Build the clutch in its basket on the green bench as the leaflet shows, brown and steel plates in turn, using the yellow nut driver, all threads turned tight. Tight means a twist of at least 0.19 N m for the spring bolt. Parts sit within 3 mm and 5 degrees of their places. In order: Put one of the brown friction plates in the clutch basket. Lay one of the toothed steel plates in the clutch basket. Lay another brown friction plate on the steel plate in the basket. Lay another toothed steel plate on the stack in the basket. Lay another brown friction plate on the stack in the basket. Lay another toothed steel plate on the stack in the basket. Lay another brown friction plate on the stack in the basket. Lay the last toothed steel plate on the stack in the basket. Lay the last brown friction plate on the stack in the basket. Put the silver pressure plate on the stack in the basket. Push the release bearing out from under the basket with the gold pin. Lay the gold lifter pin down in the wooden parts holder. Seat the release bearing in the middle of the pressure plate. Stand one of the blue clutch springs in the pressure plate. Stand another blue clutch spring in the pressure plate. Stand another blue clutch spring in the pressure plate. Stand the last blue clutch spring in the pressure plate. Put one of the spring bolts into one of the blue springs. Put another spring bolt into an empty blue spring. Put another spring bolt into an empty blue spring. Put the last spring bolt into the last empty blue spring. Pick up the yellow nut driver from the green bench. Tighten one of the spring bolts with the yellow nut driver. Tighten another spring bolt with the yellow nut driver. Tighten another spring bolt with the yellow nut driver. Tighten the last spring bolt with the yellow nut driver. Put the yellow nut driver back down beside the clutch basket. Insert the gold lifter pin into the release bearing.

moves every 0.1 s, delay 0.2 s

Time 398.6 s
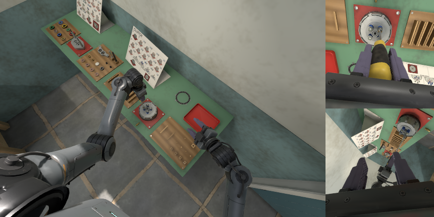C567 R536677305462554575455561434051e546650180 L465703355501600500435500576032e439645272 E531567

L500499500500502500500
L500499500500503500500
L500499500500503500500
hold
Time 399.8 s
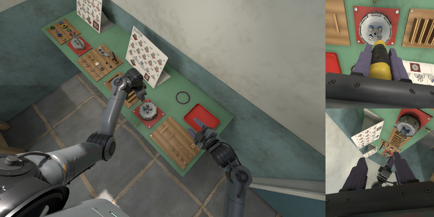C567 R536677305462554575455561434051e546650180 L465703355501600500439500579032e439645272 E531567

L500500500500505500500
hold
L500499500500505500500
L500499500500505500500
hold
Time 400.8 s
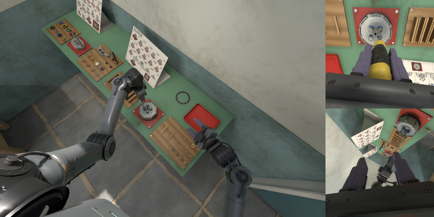C567 R536677305462554575455561434051e546650180 L465703355501600500442500581032e439645272 E531567

L500489502500480500500
L501495501500469500500
L500498500500457500500
L501498502500447500500
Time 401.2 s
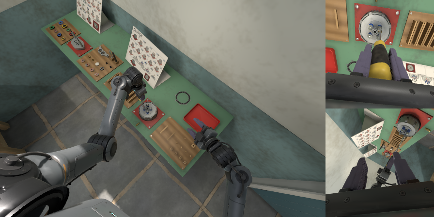C567 R536677305462554575455561434051e546650180 L465700356501600501425500566032e440645271 E531567

L502499503500443500500
L503500503500443500500
L504500504501443500500
L504499504501443500500
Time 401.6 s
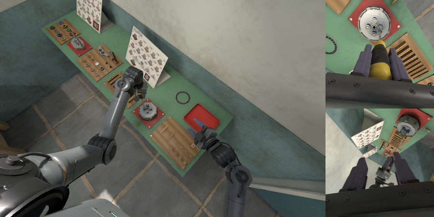C567 R536677305462554575455561434051e546650180 L466700356500600501400500492032e440646270 E531567

L505499504500443500500
L505499505500442500500
L505499505500442500500
L505498504501443500500
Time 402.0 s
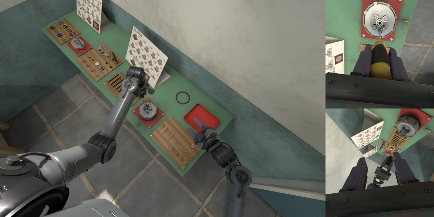C567 R536677305462554575455561434051e546650180 L468700358499600501442501418032e440645272 E531567

L505499504501443500500
L504499504500443500500
L504499504500443500500
L503499503500443500500e509493511
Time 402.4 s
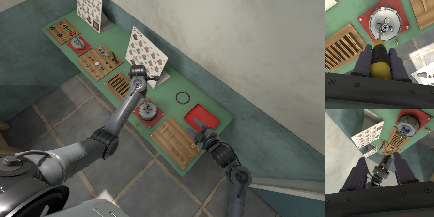C567 R536677305462554575455561434051e546650180 L470699360499600501526501404032e443642277 E531567

L502500501500448500500
L501501501500457500500
L501501501500474500500
L501502500500491500500
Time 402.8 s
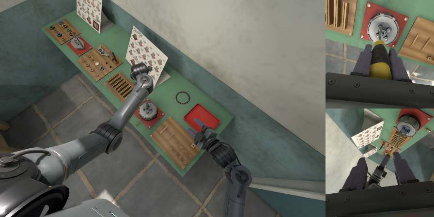C567 R536677305462554575455561434051e546650180 L471699361499600500588501453032e448639281 E531567

L500502500
L500501500
hold
L500500500500500500500
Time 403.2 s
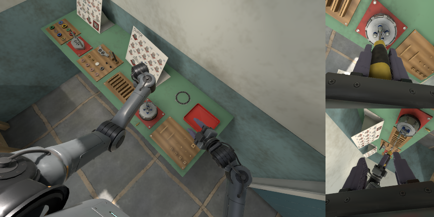C567 R536677305462554575455561434051e546650180 L471700361499600500594501467032e449639282 E531567

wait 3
L500501501
L500502501
L501503500
L500504499
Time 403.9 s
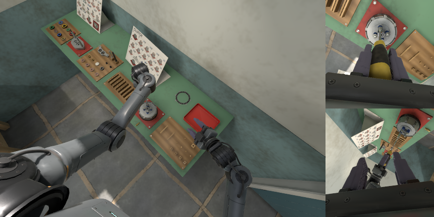C567 R536677305462554575455561434051e546650180 L472701361499600500594501467032e449639282 E531567

L500505499
L500506499
hold
hold
